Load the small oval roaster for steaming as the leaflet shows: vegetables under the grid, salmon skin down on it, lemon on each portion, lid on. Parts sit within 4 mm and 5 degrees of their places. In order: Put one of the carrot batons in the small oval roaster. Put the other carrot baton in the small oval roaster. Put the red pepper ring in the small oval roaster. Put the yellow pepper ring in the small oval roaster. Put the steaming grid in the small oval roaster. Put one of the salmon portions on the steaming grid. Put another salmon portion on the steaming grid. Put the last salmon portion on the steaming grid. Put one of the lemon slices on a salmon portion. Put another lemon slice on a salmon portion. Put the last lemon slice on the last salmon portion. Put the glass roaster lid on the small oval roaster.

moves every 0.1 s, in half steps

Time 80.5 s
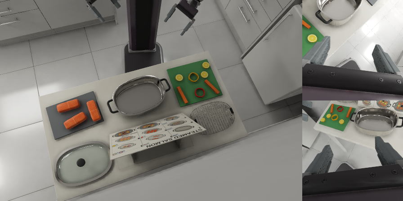C571 R470698421563560451436505424094e442595458 L544713416446567449421482559094e574606450

R501498502
B501497501
L501498502 B505490505
R497500499 B509481511
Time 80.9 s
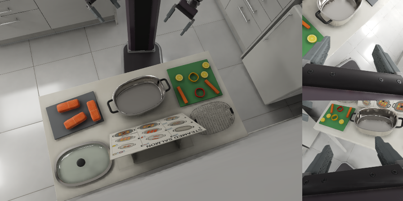C571 R470697420563560451436504423094e441595457 L543713416446567448421482558094e573606449

B514471515
B518462519
B521455524
B524450527
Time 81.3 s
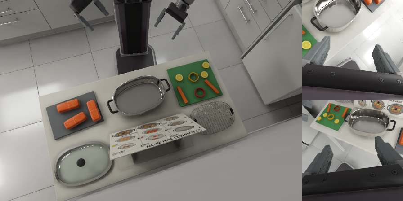C571 R456698407567560456442505419094e428595444 L530713408450567445417482553094e560605445

B527445529
B528442530
B529441531
B529442531
